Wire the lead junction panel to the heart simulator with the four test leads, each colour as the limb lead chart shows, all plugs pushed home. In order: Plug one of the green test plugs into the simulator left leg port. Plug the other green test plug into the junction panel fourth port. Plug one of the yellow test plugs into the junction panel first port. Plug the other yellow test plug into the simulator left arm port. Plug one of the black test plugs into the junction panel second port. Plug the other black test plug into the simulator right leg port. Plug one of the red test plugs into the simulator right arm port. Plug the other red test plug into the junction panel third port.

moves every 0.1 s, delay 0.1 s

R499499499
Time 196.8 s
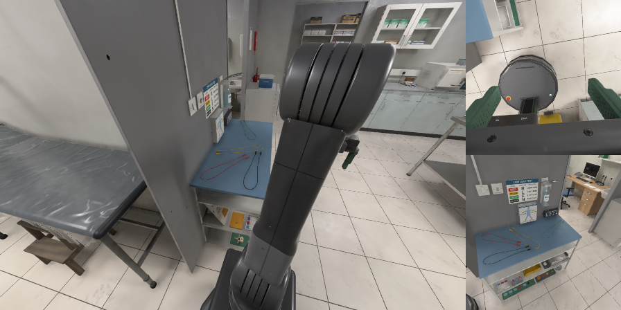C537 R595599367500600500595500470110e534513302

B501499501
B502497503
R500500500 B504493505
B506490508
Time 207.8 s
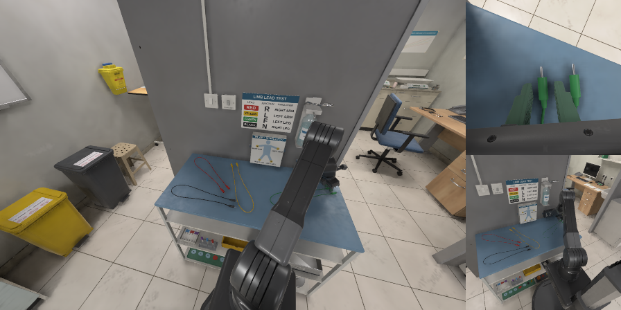C537 R649683409541591511525500403021e576566358

hold
hold
hold
R499496499
R499491499
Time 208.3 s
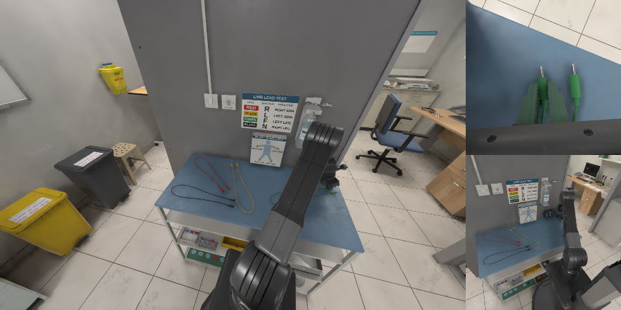C537 R649683409541591511525500403011e575566358

R497482500
R493472501500498500500
R484466504500494500500
R472466507500489500500
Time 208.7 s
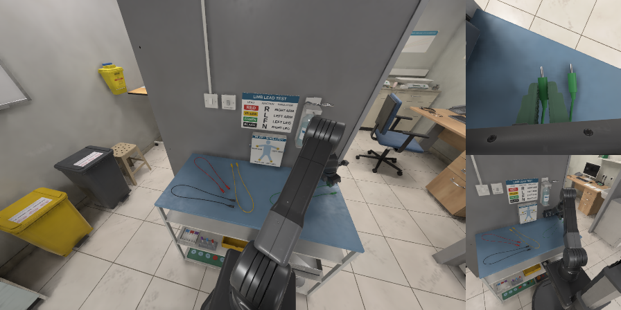C537 R645672410540591513529500404011e571558355

R461472510500485500500
R454479512500483500500
R452487513500482500500
R450492514500482500500
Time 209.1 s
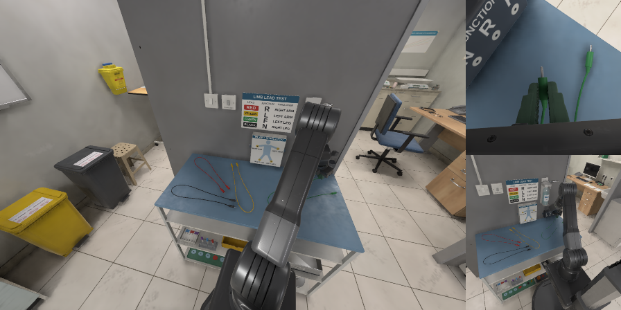C537 R627663415536590522552500414011e560547352

R449495514500482500500
R449496513500482501500
R449498513500482501500
R448499514500481500500
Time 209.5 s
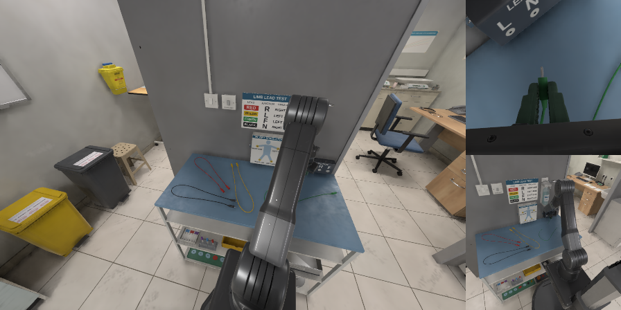C537 R605661421529591531573500432011e550542352

R448500514500481500500
R448499514500482501500
R448500514500482501500
R448501513500482500500
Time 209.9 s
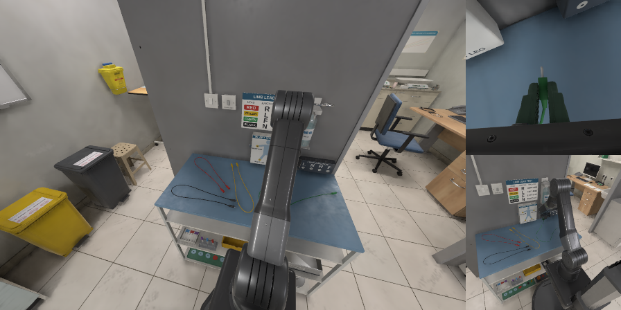C537 R582662427519591538589500455011e540539352

R454503515500484500500
R462505518500486501500
R475509522500489501500
R488513526500494500500
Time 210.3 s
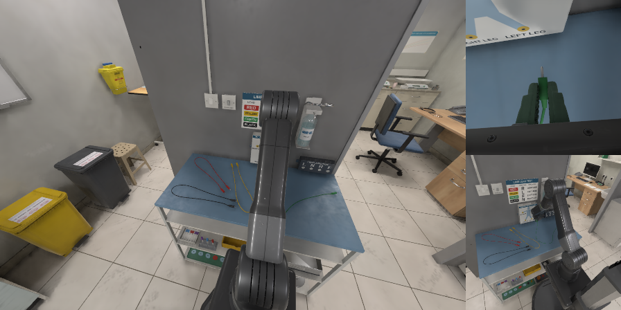C537 R566664436511591541597500475011e534541356

R498513524500497500500
R501509516
R502504508501500500500
hold
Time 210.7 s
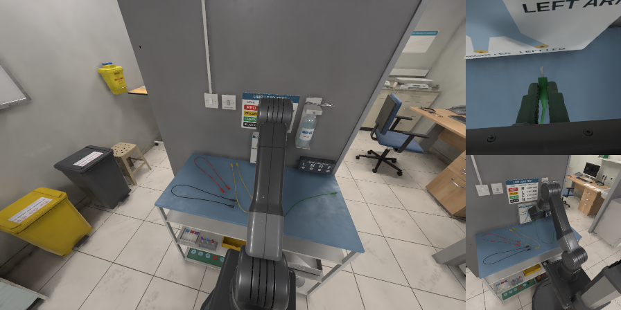C537 R565669443510591541597500477011e534547362

hold
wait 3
R501500499
hold
hold
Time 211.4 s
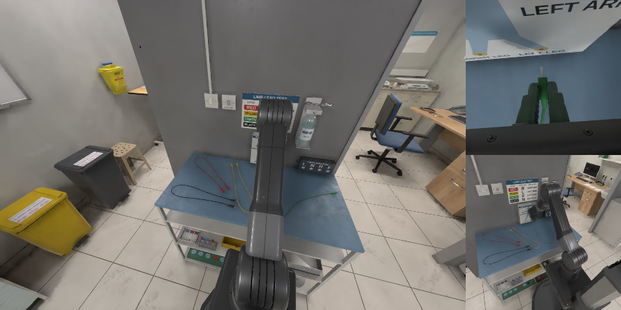C537 R565669443510591541597500477011e534548362

hold
R501499503
R503500508
R504501512
R504500513
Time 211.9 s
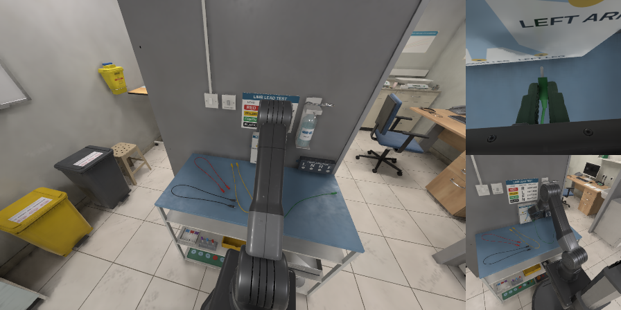C537 R566669447510591541597500477011e534550364

R503500510
R502499507
R502499508
R503499509
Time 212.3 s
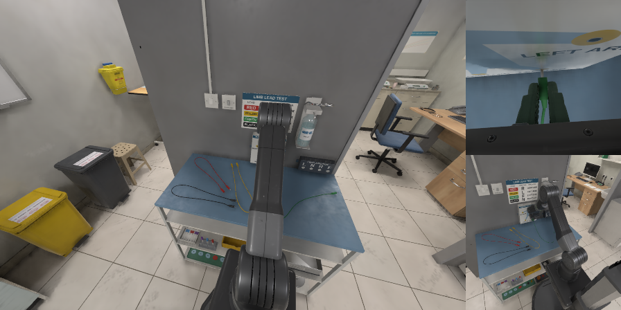C537 R567669451510591541597500477011e535552366

R503499508
R503499508
R502500508
hold
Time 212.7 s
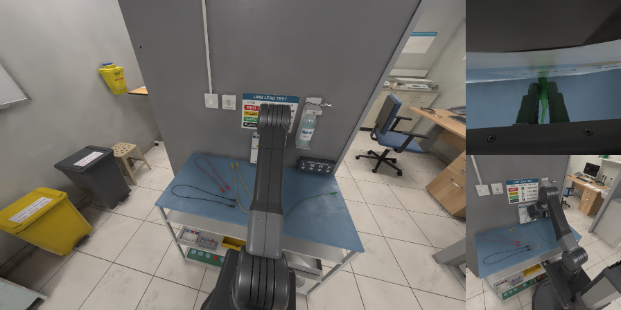C537 R568669453509591540597500477011e535553367

R501499501
R500499498
hold
R500499498
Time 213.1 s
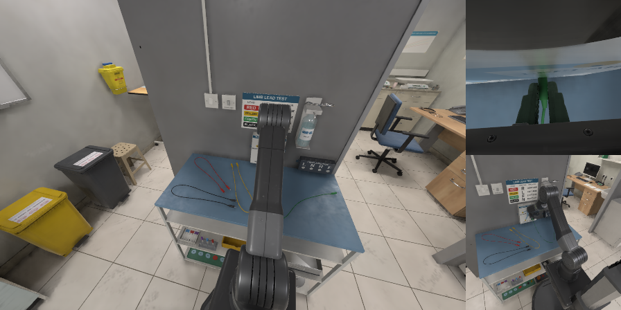C537 R568670452510591541597500477011e535553366

hold
hold
hold
R500499498500500500516
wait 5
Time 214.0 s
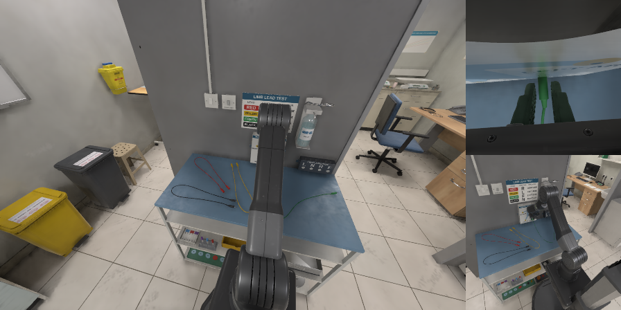C537 R568669452510591541597500477027e535552366

R500499499
R499495497
R499489494500501500500
R500482486499502501500
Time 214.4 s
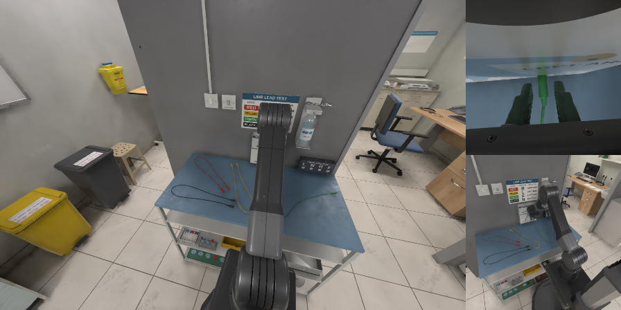C537 R567667451510591541597500477027e535551365

R503479478498504501500
R509484468495507501500
R515493461493511502500
R521498458492514503500
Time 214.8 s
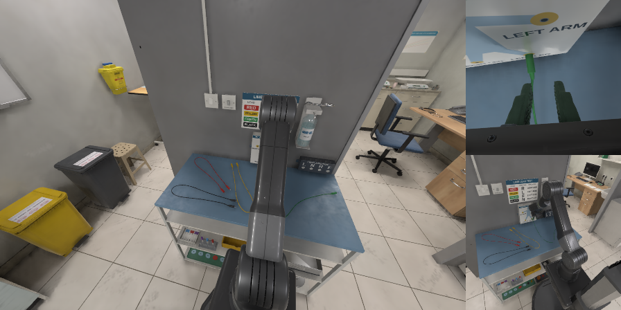C537 R571661438512593534594500467027e536543357

R526500458492515504500
R533500462493516503500
R540500467495517503500
R545500472496517502500
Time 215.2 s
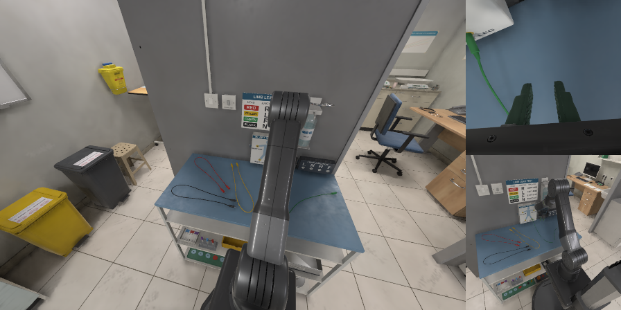C537 R586661422513597521583501445027e543540353

R549499477497517501500
R550499482499516500500
R551500485500516500500
R550502485500516499500
